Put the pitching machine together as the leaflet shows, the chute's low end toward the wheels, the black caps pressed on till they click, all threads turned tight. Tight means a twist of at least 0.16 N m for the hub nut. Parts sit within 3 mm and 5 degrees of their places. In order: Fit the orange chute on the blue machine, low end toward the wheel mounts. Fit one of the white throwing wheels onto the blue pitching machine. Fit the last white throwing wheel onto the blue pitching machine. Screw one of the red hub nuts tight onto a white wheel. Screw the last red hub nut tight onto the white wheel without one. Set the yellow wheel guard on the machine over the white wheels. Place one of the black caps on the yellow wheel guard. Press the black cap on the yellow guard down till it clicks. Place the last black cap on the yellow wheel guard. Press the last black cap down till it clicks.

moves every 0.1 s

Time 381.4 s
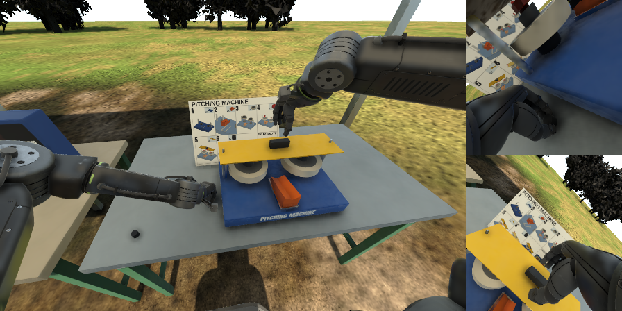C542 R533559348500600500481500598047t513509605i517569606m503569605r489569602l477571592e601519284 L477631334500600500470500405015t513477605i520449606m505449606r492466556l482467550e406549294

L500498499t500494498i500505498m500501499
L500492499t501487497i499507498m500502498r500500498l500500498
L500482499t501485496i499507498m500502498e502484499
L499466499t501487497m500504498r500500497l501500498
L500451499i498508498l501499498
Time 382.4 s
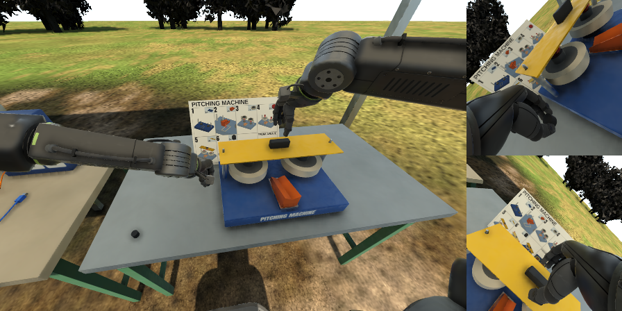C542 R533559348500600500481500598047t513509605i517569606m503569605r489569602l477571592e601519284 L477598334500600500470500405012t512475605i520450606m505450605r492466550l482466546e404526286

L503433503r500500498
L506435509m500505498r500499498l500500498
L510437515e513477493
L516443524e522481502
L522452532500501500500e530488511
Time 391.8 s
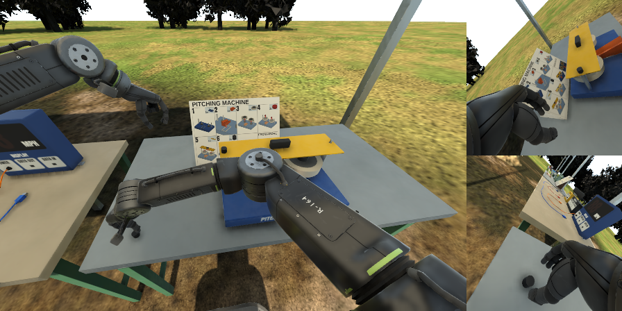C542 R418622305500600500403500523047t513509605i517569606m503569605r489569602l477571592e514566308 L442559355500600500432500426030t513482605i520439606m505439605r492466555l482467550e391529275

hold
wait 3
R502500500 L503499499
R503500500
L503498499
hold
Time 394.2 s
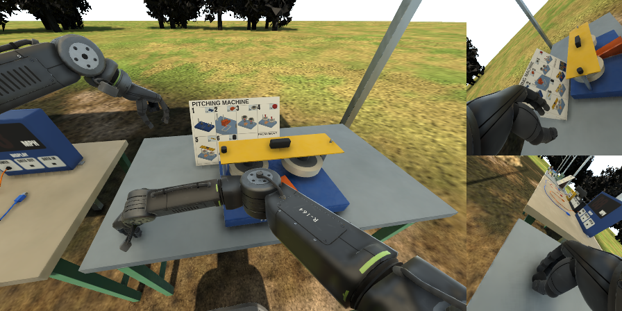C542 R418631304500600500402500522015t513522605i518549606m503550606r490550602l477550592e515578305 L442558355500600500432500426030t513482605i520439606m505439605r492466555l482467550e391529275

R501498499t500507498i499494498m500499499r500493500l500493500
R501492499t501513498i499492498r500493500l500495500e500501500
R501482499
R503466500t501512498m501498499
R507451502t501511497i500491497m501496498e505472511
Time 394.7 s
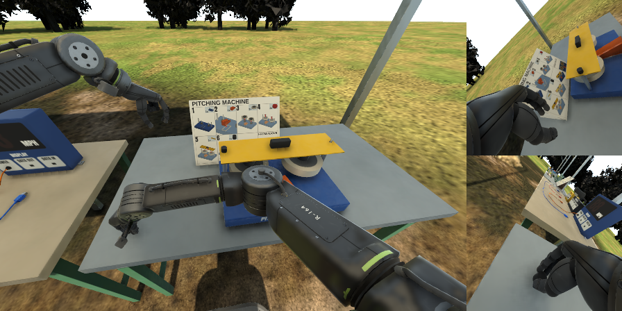C542 R418623304500600500402500522013t513525605i518549606m503552606r490543602l477544592e516577306 L442558355500600500432500426030t513482605i520439606m505439605r492466555l482467550e391529275

R515443505500501500500e513466515
R524441508500502500500t501512496e521465517
R534445511500503500500t501514496i499491496e530464518
R542449514500504500500t502515495i498490496m500495498e538460518
R548456517500504500500
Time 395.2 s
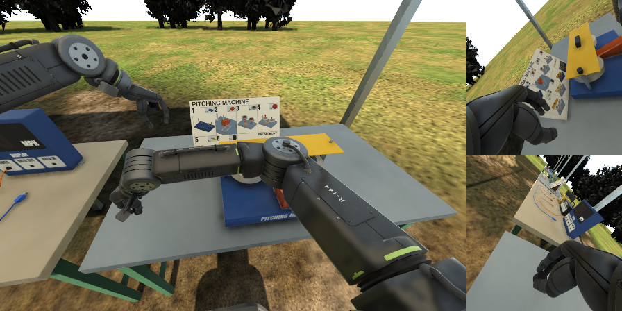C542 R431600309499600500403499526012t512525604i518548606m503551605r490542602l477544592e526561313 L442559355500600500432500426030t513482605i520439606m505439605r492466555l482467550e391529275

R553462518499505499500t502515496
R556468520499505499500
R558471521499505499500
R560475521500505499500e558489503
R561478522500505499500e558489499
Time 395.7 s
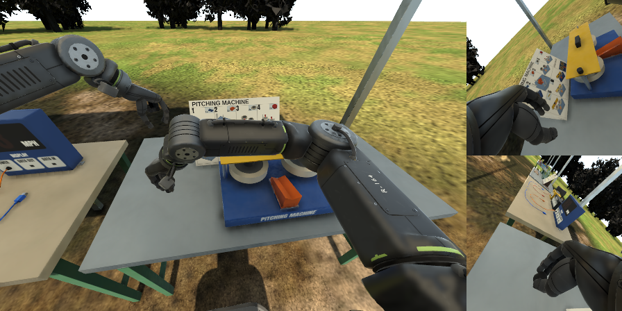C542 R455587318499600500406499533012t512525605i517548606m503551605r490542602l477544592e549554317 L442559355500600500432500426030t513482605i520439606m505439605r492466555l482467550e391529275

R562481522500505500500
R563483522499506500500
R563485523499506499500
R563487523499506499500
R563489523500505499500
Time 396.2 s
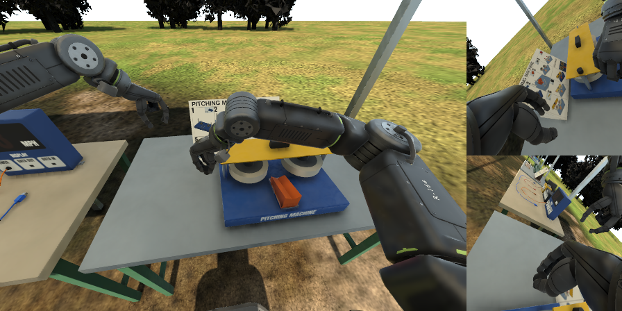C542 R481579328499600500409499541012t512525605i517548606m503551605r490542602l477544592e574551313 L442558355500600500432500426030t513482605i520439606m505439605r492466555l482467550e390529275

R564490522500505499500e553499477
R564490523500505499500
R564490523500506499500
R563490523499506500500
R563490522500506500500
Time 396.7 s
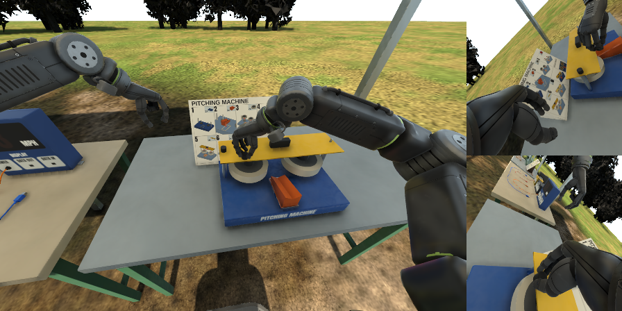C542 R509574338499600500412499548012t512525605i517548606m503551605r490542602l477544592e595551302 L442558355500600500432500426030t513482605i520439606m505439605r492466555l482467550e390529275

R563490522500506500500
R563490523500506499500e528498474
R562490522500505499500
R562490523500505499500
R562492522500505499500
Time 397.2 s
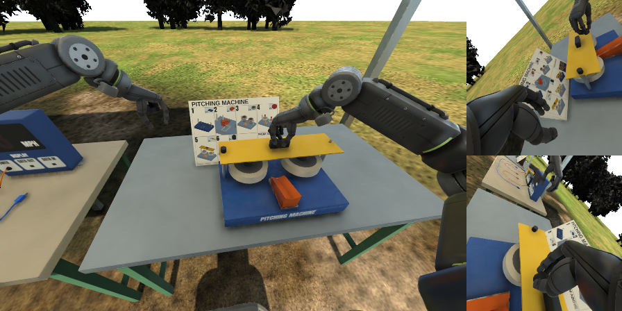C542 R534571347499600500416499554012t512525605i517548606m503551605r490542602l477544592e608552290 L442559355500600500432500426030t513482605i520439606m505439605r492466555l482467550e390529275

R562492522500506499500
R562493522500506499500e512495483
R562494522500506500500e509492487
R562495522500506500500
R562497522500506499500
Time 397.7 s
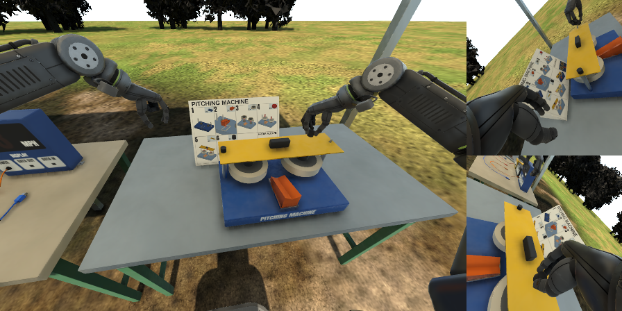C542 R564568358499600499422500562012t512525605i517548606m503551605r490542602l477544592e613550282 L442558355500600500432500426030t513482605i520439606m505439605r492466555l482467550e390529275

R562501523501506499500e501497499
R560505522501505499500e500494499
R553512519501505499500e499496502
R543519515e498501503
R526522509500503499500
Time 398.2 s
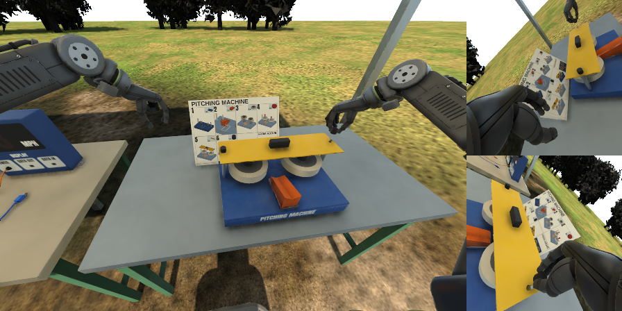C542 R586572366499600500426500567012t512525605i517548606m503551605r490542602l477544592e613549282 L442558355500600500432500426030t513482605i520439606m505439605r492466555l482467550e390529275

R511519504
R502511500
hold
hold
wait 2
Rt503515495
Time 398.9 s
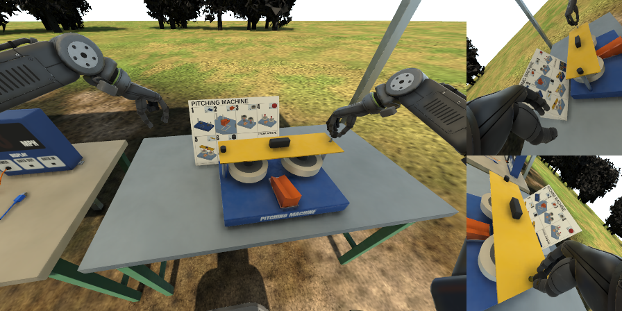C542 R590577367500600500427500568012t512525605i517548606m503551605r490542602l477544592e614550281 L442558355500600500432500426030t513482605i520439606m505439605r492466555l482467550e390529275

hold
hold
hold
hold
R498499498t501514496i500489496m500496499
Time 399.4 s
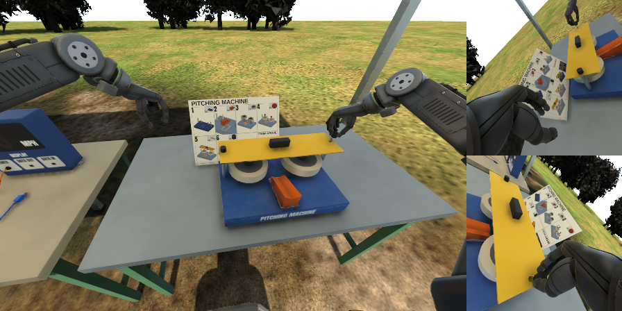C542 R589577367500600500427500568012t513525604i517548606m503551605r490542602l477544592e614550281 L442558355500600500432500426030t513482605i520439606m505439605r492466555l482467550e390529275

R497499498
hold
hold
hold
hold
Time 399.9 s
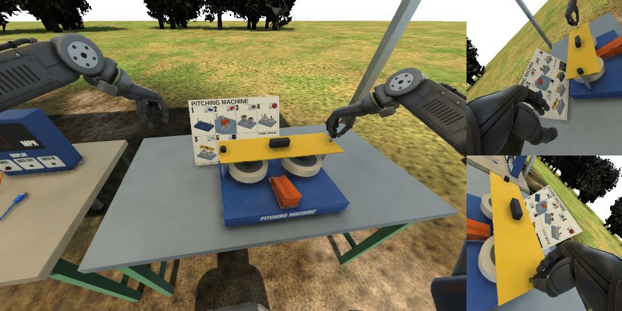C542 R589577367500600500427500568012t513525604i519548606m503552606r490542602l477544592e614550281 L442558355500600500432500426030t513482605i520439606m505439605r492466555l482467550e390529275

R499501499500500501500
R498503498500500502500
R498505498500500502500
R498506498
R499506499
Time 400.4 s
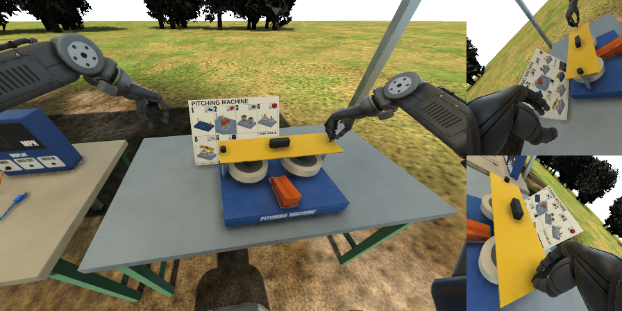C542 R588578367498600499427499568012t513525604i519548606m503552606r490542602l477544592e614551281 L442558355500600500432500426030t513482605i520439606m505439605r492466555l482467550e390529275

R499506499
R499506499t502513496m501495497
R499506498
R499506499
R500506499
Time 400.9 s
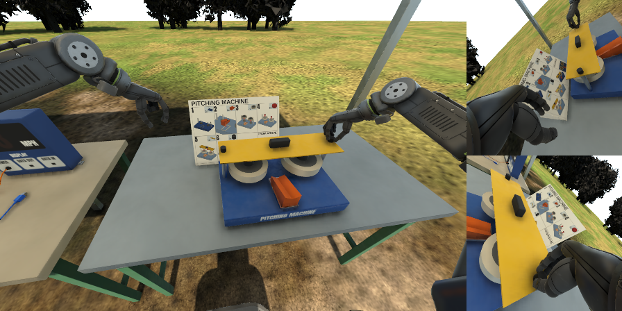C542 R588582367498600500427499568012t513525604i518547606m503551605r490542602l477544592e614552280 L442558355500600500432500426030t513482605i520439606m505439605r492466555l482467550e390529275

hold
R499499499
hold
hold
hold
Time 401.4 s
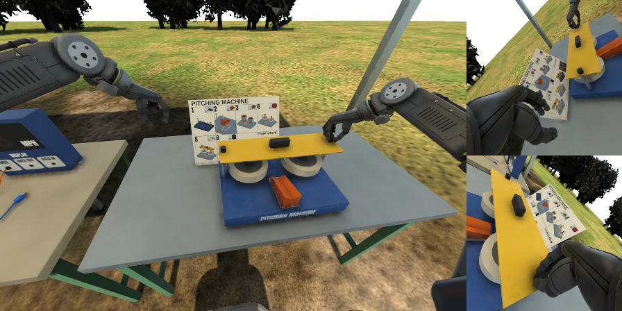C542 R588582367498600499427499568010t514525604i518546605m503551605r490542602l477544592e614552280 L442558355500600500432500426030t513482605i520439606m505439605r492466555l482467550e390529275

hold
hold
R500499499t500512497i499493497m500496499
R500500498t500505499i499497499m500498500
Rt500499500i500501500m500500499
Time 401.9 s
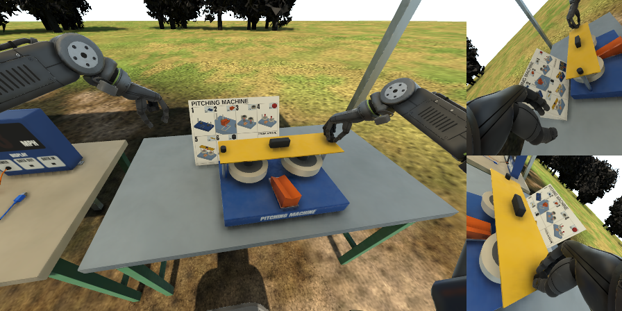C542 R588582367498600500427499568011t513525605i518546606m503551605r490542602l477544592e614552280 L442558355500600500432500426030t513482605i520439606m505439605r492466555l482467550e390529275

Ri500501500m500501500r500501500l500501500
Rt500499500i500501500m500502500r500502500l500502500
R500498499t500498500i500502500m500502500r500503500l500503500
R499492499500500499500t500496500i500504500m500504500r500505500l500505500
R499485499t500493500i500514499m500508500r500512500l499511500
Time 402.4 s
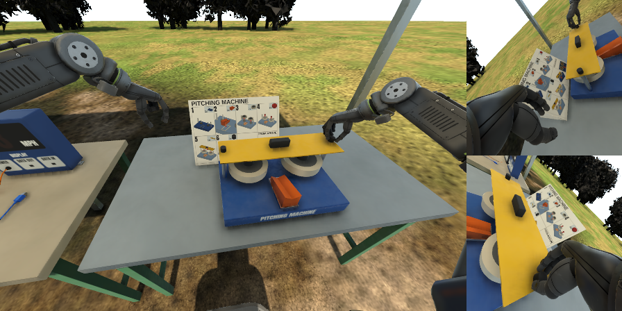C542 R588581366498600499427499568017t513522605i518549606m503554605r490546602l477547592e614552280 L442558355500600500432500426030t513482605i520439606m505439605r492466555l482467550e390529275

R500484498501500498500t500495500m500506501r500515500l500514500
R503487496t499498500i499508500m500504500
R508492492l500507500
R512496489
R511500490r500501500
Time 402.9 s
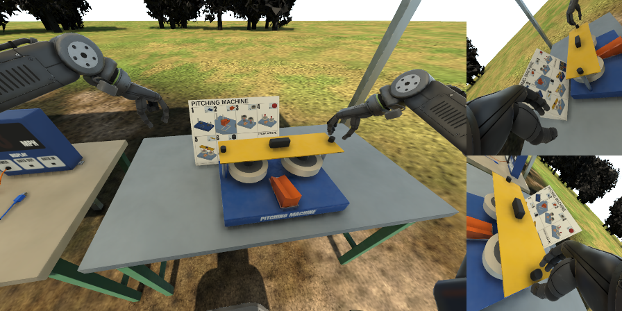C542 R591577364500600500427500568031t513517605i517561605m503561605r489561602l477563592e615551279 L442558355500600500432500426030t513482605i520439606m505439605r492466555l482467550e390529275

R507504493
R503508497
R500511498
R499511499
R500513499m501500501
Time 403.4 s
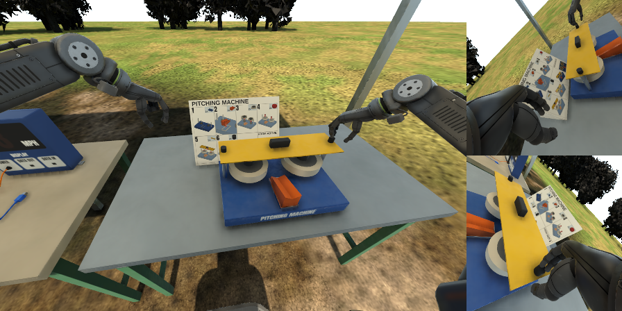C542 R593579364499600501427499568030t513517605i517560605m503560604r489561602l477563592e617552277 L442558356500600500432500426030t513482605i520439606m505439605r492466555l482467550e391529276

R501513499m501501501
hold
Ri501501501m500502502
hold
R501512499i502501501m500503502
R501510499t500497500i502504501m500507502r500503500l500503500
R501502499t500492500i502511501m500514502r500509500l500508500
